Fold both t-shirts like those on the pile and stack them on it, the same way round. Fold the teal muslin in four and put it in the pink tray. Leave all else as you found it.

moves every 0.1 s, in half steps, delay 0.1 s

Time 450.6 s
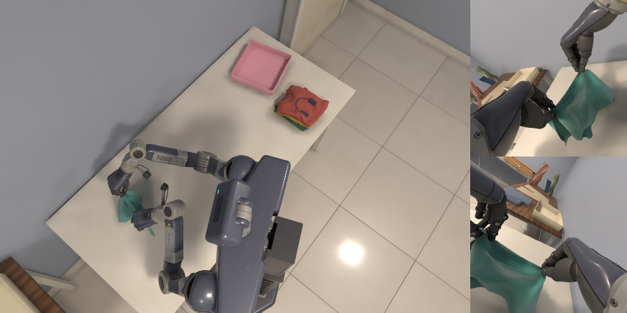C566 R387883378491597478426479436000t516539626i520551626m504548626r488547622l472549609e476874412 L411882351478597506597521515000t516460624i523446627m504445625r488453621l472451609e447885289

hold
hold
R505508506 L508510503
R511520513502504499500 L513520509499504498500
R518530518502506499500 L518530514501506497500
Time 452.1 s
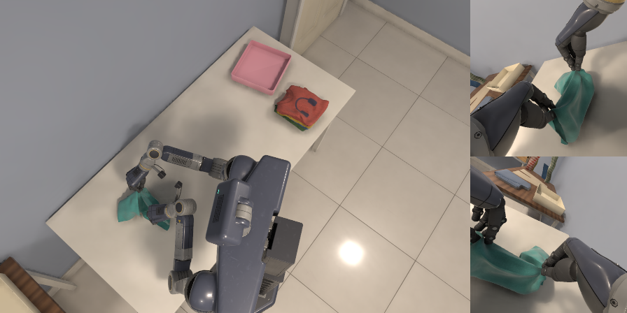C566 R400903391495598483419486444000t516539626i520551626m504549626r488547622l472549609e493885408 L423903363485599508599514505000t516460624i523447626m504445625r488453621l472451609e455889289

R528536526503504496500 L528536522500504496500
R528536526503504496500 L528536522500504496500
R528534526503504496500 L527536523501504497500
R528534526503502496500 L527538520501504497500
R528536526504502498500 L528538522
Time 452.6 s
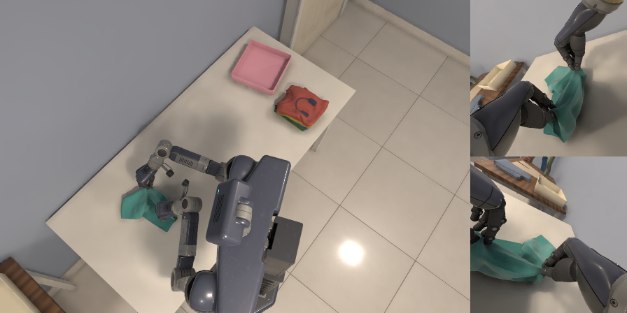C566 R408913398497599485416489446000t516539626i520551626m504549626r488547622l472549609e500889404 L430913369489599509599511502000t516460624i523447626m504445625r488453621l472451609e457890291

R528536526504502498500 L528536522500502496500
R528534526503502496500 L528536522500504496500
R528534526503504496500 L527536525
R527534525 L527534523499502498500
R521526521502502499500 L522526518501502497500
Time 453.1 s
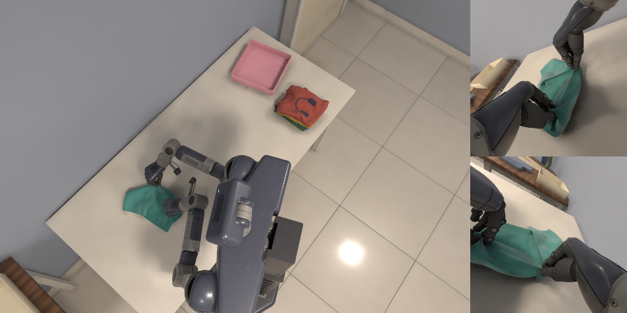C566 R416923405499599487415492448000t516539626i520551626m504549626r488547622l472549609e506892400 L438923376492599509600508499000t516460624i523447626m504445625r488453621l472451609e459889295

R516518515 L517520512
hold
R503502501
L503502496
hold
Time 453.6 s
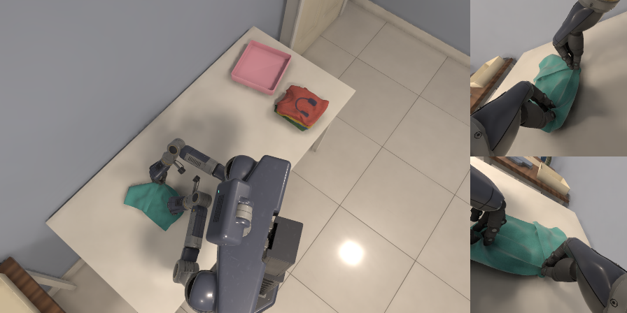C566 R419927408499599487414493449000t516539626i520551626m504549626r488547622l472549609e508892398 L441927379493599509600507498000t516460624i523447626m504445625r488453621l472451609e459888297

hold
L503500496
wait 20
R502496499t501518494i500491497m500496498r500502500l499502500 L503500496t500487495i498510496m500501499r500498501l500498500
Rt500505497i501502499m500506499r499510501l498508501 L503498496t499499498i498500499m500495500r499491501l499490501
R500496500t499490499i500513501m500516500r499519500l499518501 Lt499512500i499488500m500488501r499479502l498482501
R500494500t499483499i499513500m500520500r500516500l500520500 L501496497t499517501i499485500m500487501r500484500l500483500
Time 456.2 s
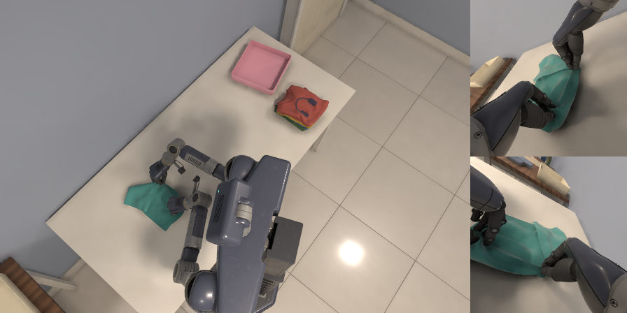C566 R419927408499599487414493449000t516540626i522553626m504549626r487550622l471552609e508892398 L441927379493599509600507498000t516460624i522446626m504443625r488450622l472448610e459889297

Rt499482499i499516500m500515500r501508499l501513499 Lt500516501i499484499m500491500r501492499
R501494497t500491499i500509499r501507500l501507499 L501494497t500508500i499493499r501494499l501493499
Rr500505500l501503500 Lt500502500i500498499l501495499
R503494496 L502496499r500496500
L502496499
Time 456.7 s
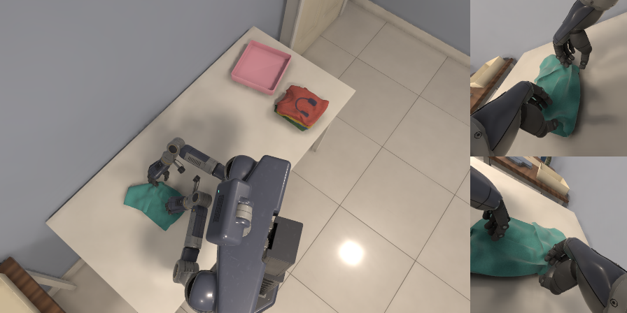C566 R419926409499599487414493449032t515523624i521570625m504569626r488569622l472572609e508892399 L441926379493599509600507498032t515477624i521430625m504430625r488431622l472429609e459888297

R501496497 L499494498
L499496498
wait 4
R501498497
hold
hold
R506480499500504500500 L498482492500506500500e490498494
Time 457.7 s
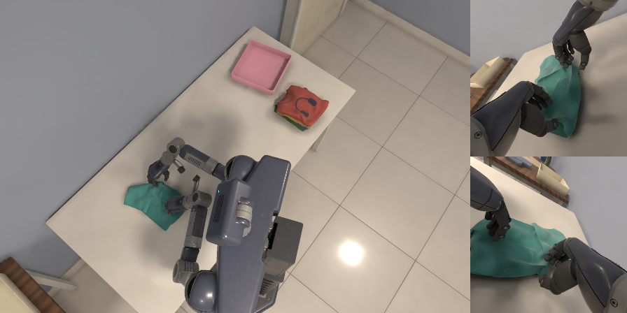C566 R419925409499599487414493449032t515523624i521570625m504569626r487570622l472572609e507892399 L441925379493599509600507498031t515476625i521430625m504430625r488429622l472427609e459888297

R513462498503508501500 L494464483498512501500
R521450497503514501500e516504492 L489450472498516501500
R523444493503516501500 L483444466497522499500
R524450490503516501500 L478450464496528502500
R519464489503518501500 L474464464496534502500
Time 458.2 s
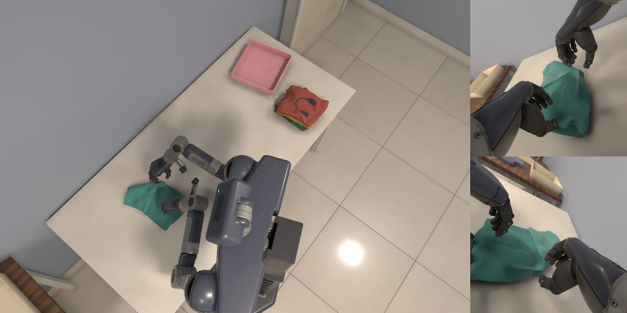C566 R423915408497599489410493457032t515523624i521570625m504570626r487570622l472572609e510893396 L438915374494599508599507486031t515476625i521430625m504430625r488429622l472427609e457889292

R518472487502516499500 L471472463498534501500
R518472487502516499500 L470474461499534503500
R518474487503516501500 L470474461499534503500
R518476487504516500500 L467476460499534503500
R517480485504514500500 L467478458497534504500
